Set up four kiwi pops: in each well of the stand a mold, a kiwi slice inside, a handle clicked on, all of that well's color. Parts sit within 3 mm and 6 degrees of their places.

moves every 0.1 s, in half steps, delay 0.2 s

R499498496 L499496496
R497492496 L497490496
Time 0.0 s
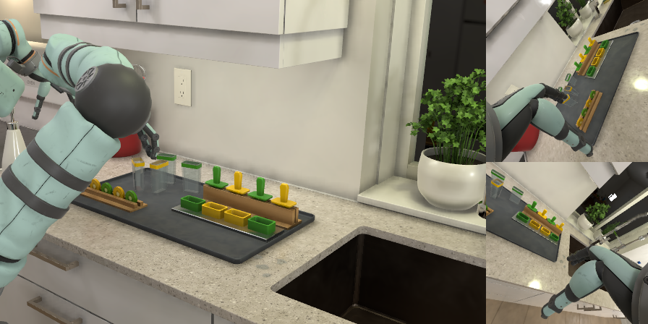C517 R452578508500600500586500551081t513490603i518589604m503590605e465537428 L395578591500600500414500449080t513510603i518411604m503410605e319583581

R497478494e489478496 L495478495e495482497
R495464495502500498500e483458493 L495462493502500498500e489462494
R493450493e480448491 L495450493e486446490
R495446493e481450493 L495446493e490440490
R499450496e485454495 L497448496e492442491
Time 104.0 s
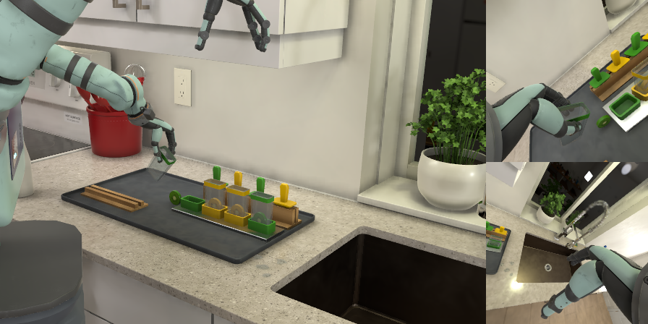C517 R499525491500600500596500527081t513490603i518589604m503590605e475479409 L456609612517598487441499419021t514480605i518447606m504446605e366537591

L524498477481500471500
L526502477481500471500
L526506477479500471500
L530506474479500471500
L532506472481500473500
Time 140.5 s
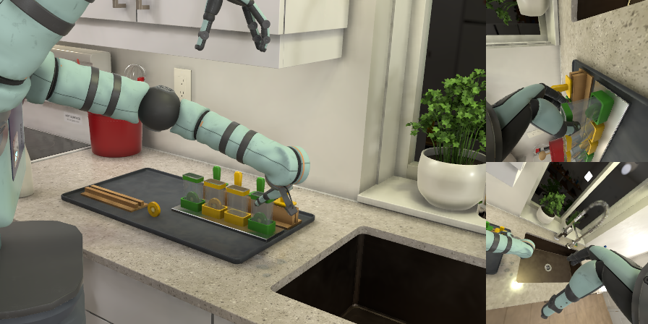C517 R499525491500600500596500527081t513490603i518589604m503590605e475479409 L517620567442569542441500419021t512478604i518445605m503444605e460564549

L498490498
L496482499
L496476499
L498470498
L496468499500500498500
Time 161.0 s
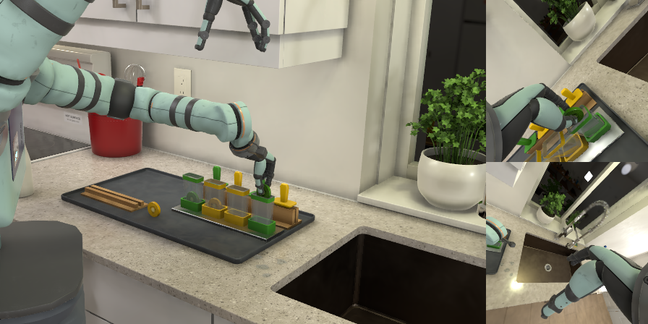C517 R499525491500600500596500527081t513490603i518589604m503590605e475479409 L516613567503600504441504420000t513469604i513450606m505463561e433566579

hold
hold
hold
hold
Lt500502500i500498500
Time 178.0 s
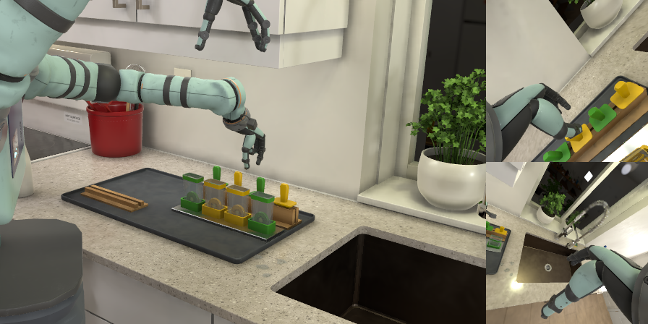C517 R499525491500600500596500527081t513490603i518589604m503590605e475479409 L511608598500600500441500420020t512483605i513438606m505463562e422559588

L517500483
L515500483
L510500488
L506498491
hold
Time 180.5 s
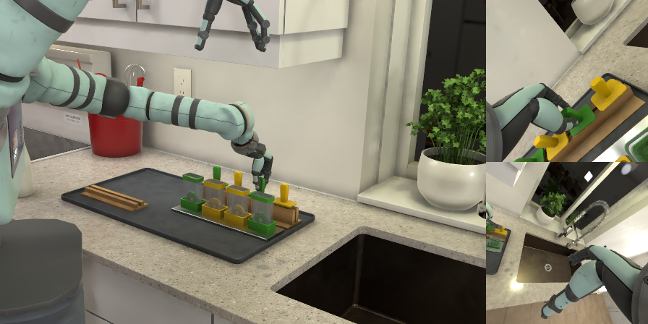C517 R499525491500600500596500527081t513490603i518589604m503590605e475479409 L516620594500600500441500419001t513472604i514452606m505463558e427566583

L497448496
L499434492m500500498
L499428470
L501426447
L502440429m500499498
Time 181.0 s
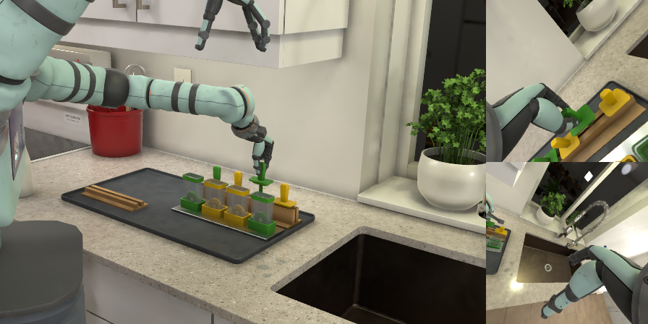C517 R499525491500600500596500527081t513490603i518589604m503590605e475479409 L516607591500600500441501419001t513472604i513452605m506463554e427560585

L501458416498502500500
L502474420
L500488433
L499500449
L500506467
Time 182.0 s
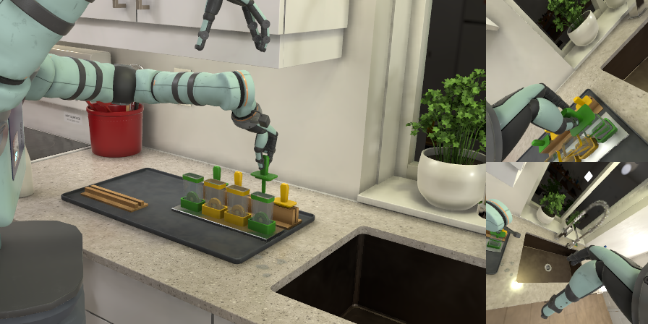C517 R499525491500600500596500527081t513490603i518589604m503590605e475479409 L516598567500600500440500420002t513472604i513452605m506462552e434558581

L498502498504500499500
L496510499506500497500
L495524497
L497536496
L500534498
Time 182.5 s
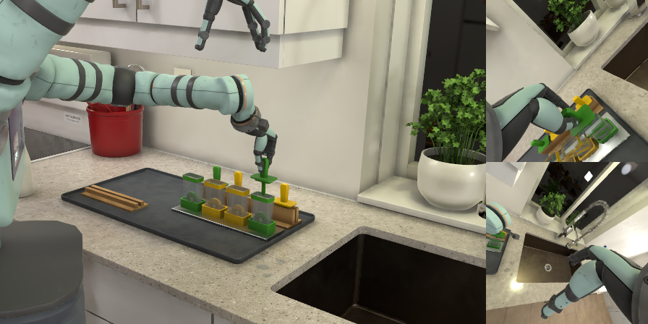C517 R499525491500600500596500527081t513490603i518589604m503590605e475479409 L516602567501600502440502420002t513472604i513452605m506462552e434560581

L498526498
L497516496
L499506496
L497502496
L497502496
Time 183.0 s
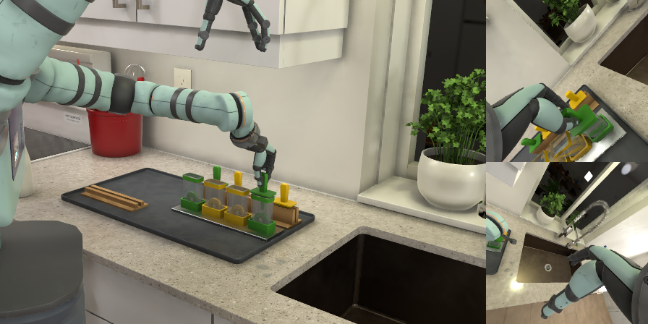C517 R499525491500600500596500527081t513490603i518589604m503590605e475479409 L516609567502600502440502420002t513472604i513452605m506462552e434564580

hold
hold
hold
L500506498t502484494i503516493
L498512498t503476490i505523488m500500501
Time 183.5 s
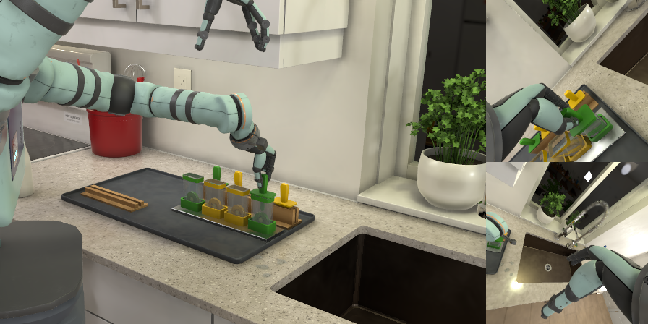C517 R499525491500600500596500527081t513490603i518589604m503590605e475479409 L516609567502600502440503420002t513472604i513452605m506462552e434564580

L498518498t504475489i505525487
L498522498
L498524498e502504498
L500526500
hold
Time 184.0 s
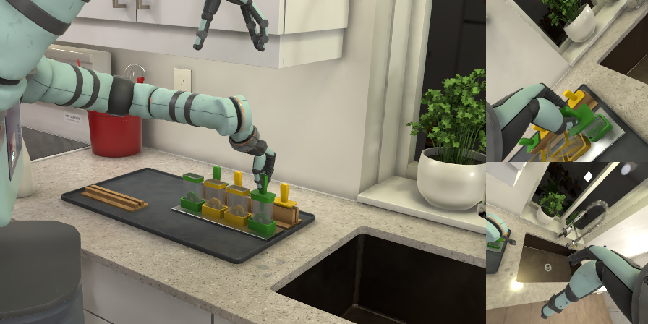C517 R498525490500600500596500527081t513490603i518589604m503590605e475479409 L516611567503600502440503420000t513470604i513452605m506462553e434564580

hold
L500518500
L498510500
L498504500
L500498500
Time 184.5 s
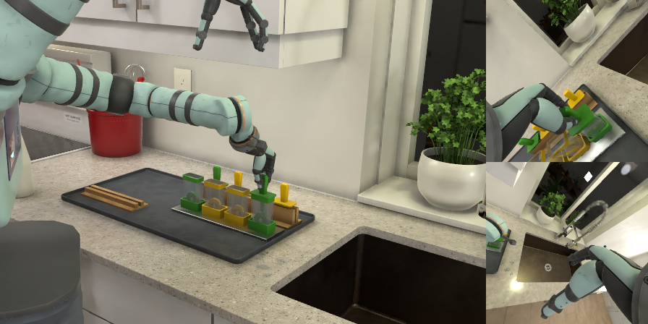C517 R498525490500600500596500527081t513490603i518589604m503590605e475479409 L516610567502600502440503420001t513470604i513452605m506462553e434564580

L498498498
L497498496
hold
hold
Lt502481492i504520491m500500499
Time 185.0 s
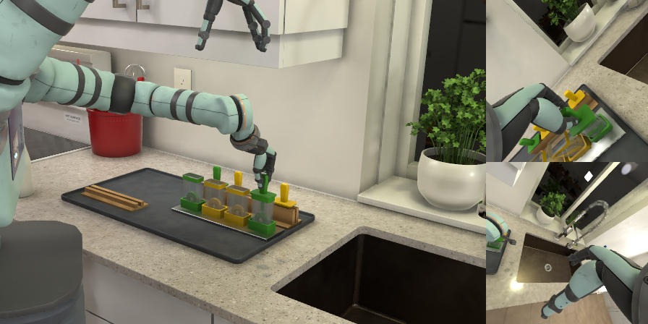C517 R499525491500600500596500527081t513490603i518589604m503590605e475479409 L516610567502600502440503420001t513471604i514452605m506462553e434564580

Lt500493498i501507498m500500499
Lt500501500i500499500m500500501
Lt500501500i500499500m500500501
Lt500502500i500499500
Lt501502500i500498500
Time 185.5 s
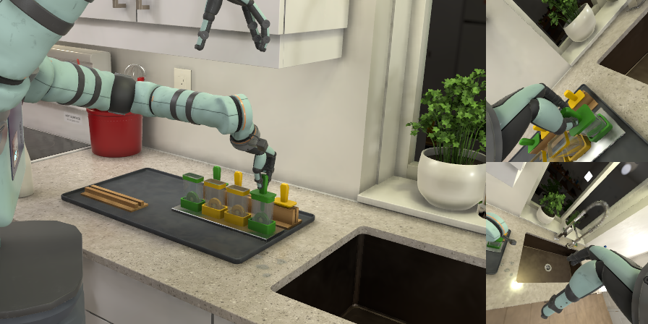C517 R499525491500600500596500527081t513490603i518589604m503590605e475479409 L516610567502600502440503420004t512472604i513450606m506462554e434564580

Lt501505500i500494499m500500501
Lt500511500i499488499m500502503
Lt500509500m500501503
Lm500501505
Lm500500505
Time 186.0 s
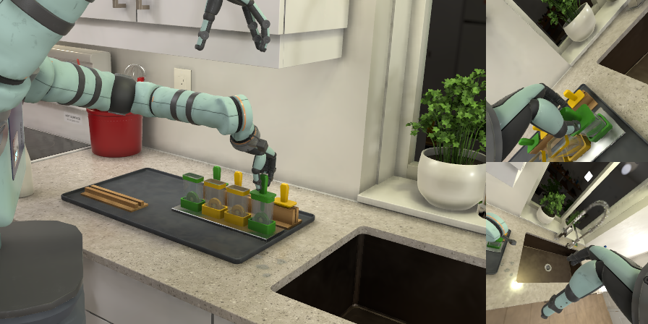C517 R499525491500600500596500527081t513490603i518589604m503590605e475479409 L516610567502600502440502420017t513482604i513440605m506463556e434564580

Lm499500506
Lm499500506
L498498498
L498496500m500499505
L500494500
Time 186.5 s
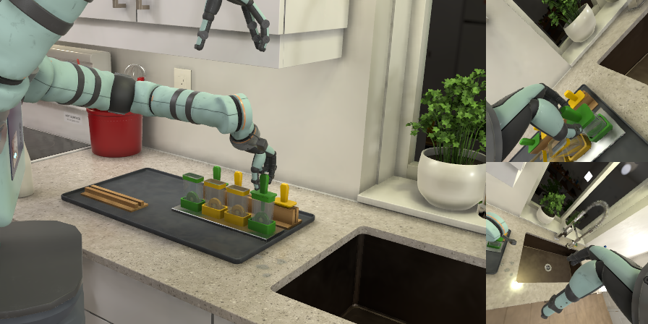C517 R499525491500600500596500527081t513490603i518589604m503590605e475479409 L516609567502600502440503420020t513484604i512437605m505464562e434563580

L500488498
L498478498
L498466498m500500499
L497452496
L500444498m500500498
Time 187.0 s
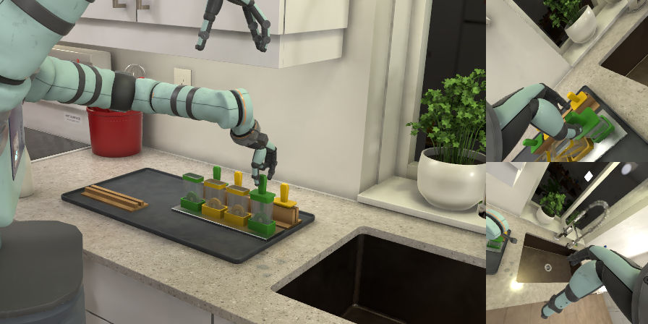C517 R499525491500600500596500527081t513490603i518589604m503590605e475479409 L516606568502600502440503420021t513484604i512437605m505463565e434562581

L512456512500498500500m500500498
L523478528
L534512543498500502500
L539540548
L536544542
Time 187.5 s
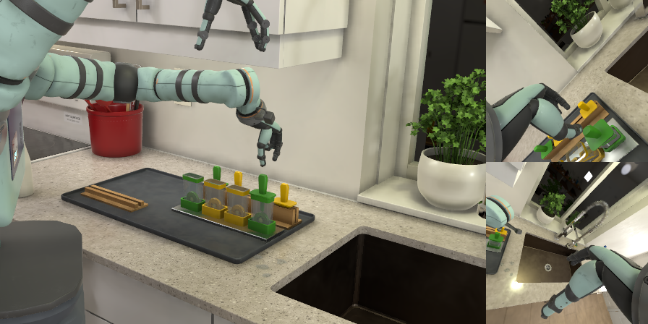C517 R499525491500600500596500527081t513490603i518589604m503590605e475479409 L520597572501600501441502419021t513484604i512437605m505463563e436557581

L529538536500500500500
L521526525
L513516514
L505508507
hold
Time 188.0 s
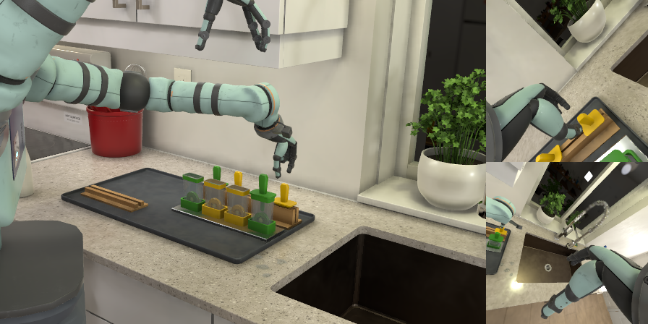C517 R499525491500600500596500527081t513490603i518589604m503590605e474479409 L529608583500600500441500419021t513484604i512437605m505463563e441561576

L500498498
hold
hold
L498496498
hold
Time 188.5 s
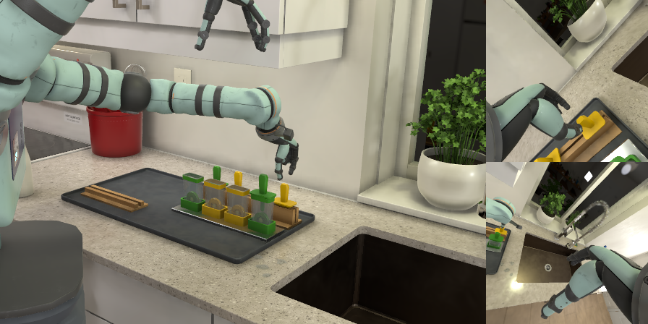C517 R499525491500600500596500527081t513490603i518589604m503590605e475479409 L530609584500600500441500419021t513484604i512437605m505463563e441562575

hold
L498508498t500498500i500502500
L498522498t500496500i500504500
L500532498
L500534498t500496500i500504500
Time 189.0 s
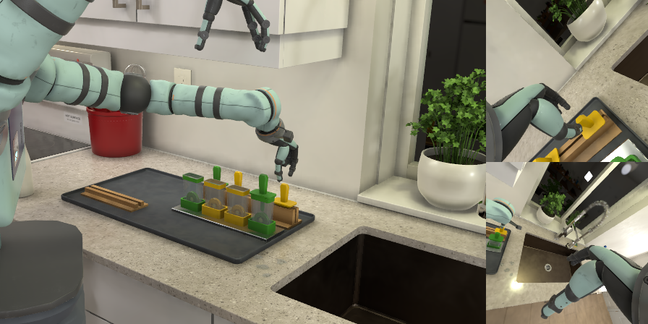C517 R499525491500600500596500527081t513490603i518589604m503590605e475479409 L530612584500600500441500419018t513482604i512439605m505463562e441563575

L497530496i500504500
L497524496t500497500i500504500
L498514498t499497500i500504500
L498504498i500504500
Lt500497500i500504500
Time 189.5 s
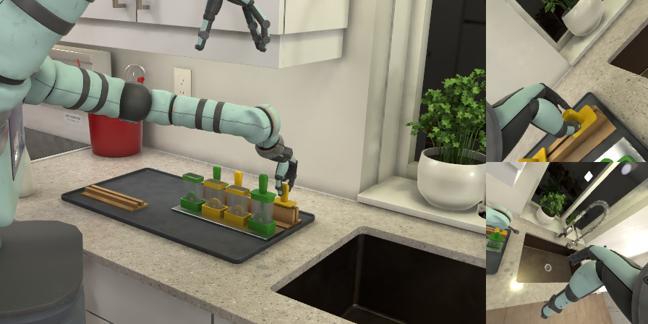C517 R499525491500600500596500527081t513490603i518589604m503590605e475479409 L530620584500600500441500419011t513478604i513444605m505463562e441566573

Lt500497500i500504500
Lt500497500i500504500
Lt500502500i500504500
Lt500502500i500504500
Li500505500
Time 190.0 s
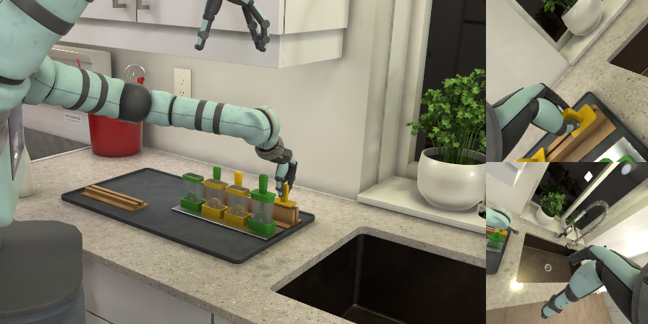C517 R499525491500600500596500527081t513490603i518589604m503590605e475479409 L530620584500600500441500419006t512475604i513450605m505463562e441567573

Li500505500
hold
Lt501495499i501504498
Lt501491498i501507497m500500498
Lt501489497i501508496m500500497
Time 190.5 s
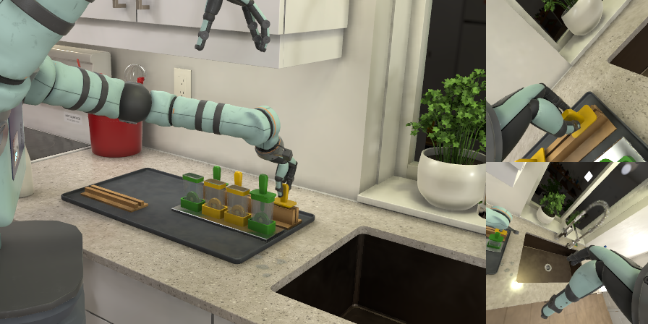C517 R499525491500600500596500527081t513490603i518589604m503590605e475479409 L530620584500600500441500419006t512477604i514455606m505463562e441567573

hold
Lt501490498i502509497m500500497
hold
L497486496t501490498i502510496m500500497
L497472496i501511495
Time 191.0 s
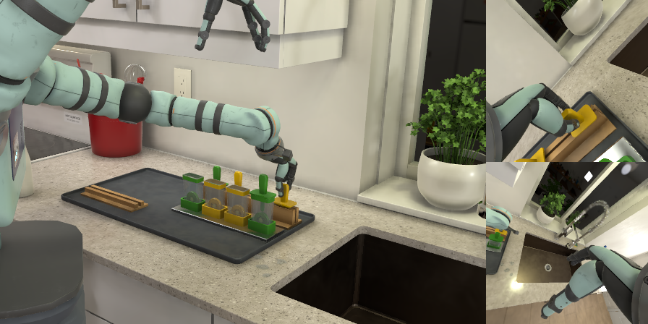C517 R499525491500600500596500527081t513490603i518589604m503590605e475479409 L530620584500600500441500419003t513475604i514455605m505463558e441567573

L500452498t501490497m500500497
L498432498t501489497e502468512
L483422495t501488497m500500498e490464522
L459418489m500500498e469466534
L432426484498500500500t502487496i502512495m500499498
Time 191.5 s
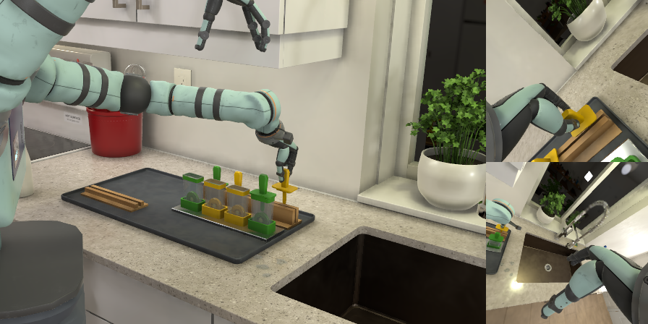C517 R499525491500600500596500527081t513490603i518589604m503590605e474479409 L529609584500600501441501419003t512475604i514455605m505463555e441562575

L411444479
L409466480
L420488482
L438506484
L463518488
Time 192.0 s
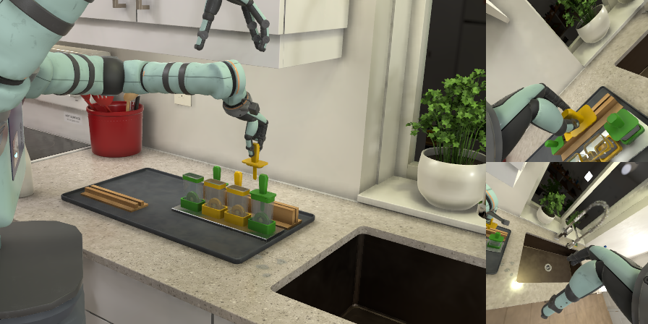C517 R498525491500600500596500527081t513490603i518589604m503590605e474479409 L507595579501600500441501420003t512474604i514455605m505462553e423554588

L483518493
L493508495
L497502496
L498498498
hold
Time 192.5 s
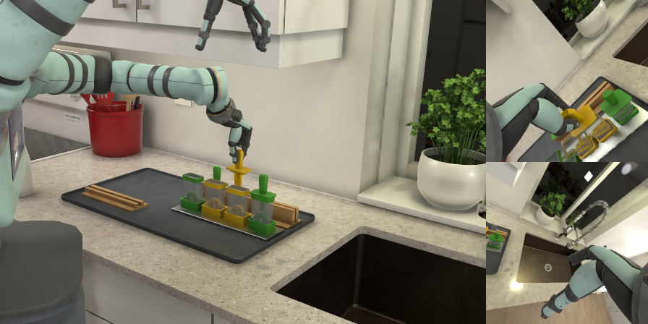C517 R499525491500600500596500527081t513490603i518589604m503590605e475479409 L502599578500600500441500419003t512474604i514455605m505462553e419555590

hold
hold
hold
L498502500498496500500
L496510503498490498500
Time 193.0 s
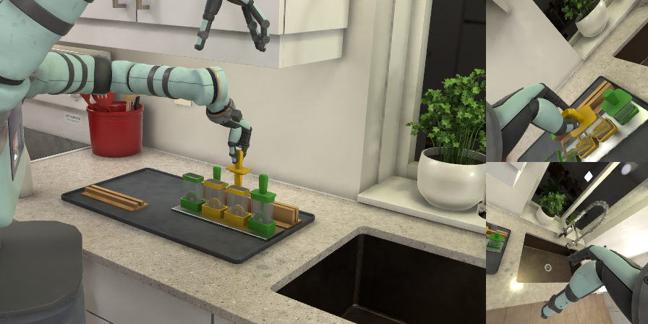C517 R499525491500600500596500527081t513490603i518589604m503590605e475479409 L502599578500600500441500419003t512474604i514455605m505462553e419555590

L496524501
L498536498
L500534498
L500526498
L498518498
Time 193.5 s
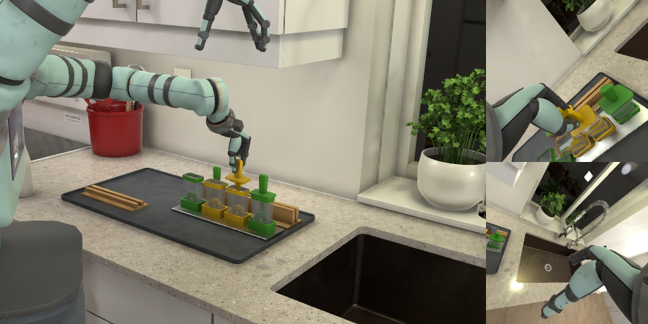C517 R499525491500600500596500527081t513490603i518589604m503590605e475479409 L502606579501600498444499417003t512474604i514455605m505462553e419558589

L497508496
L497502496
L499500496
hold
L498500498
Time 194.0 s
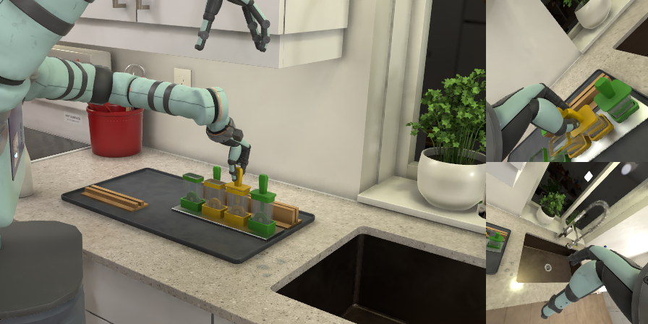C517 R499525491500600500596500527081t513490603i518589604m503590605e475479409 L502610579501600498444499417003t512474604i514455605m505462553e419560589

hold
Li502511495
Lt503484495i503514494
L499506496t503476491i504522489
L499514496t503475489i503524487
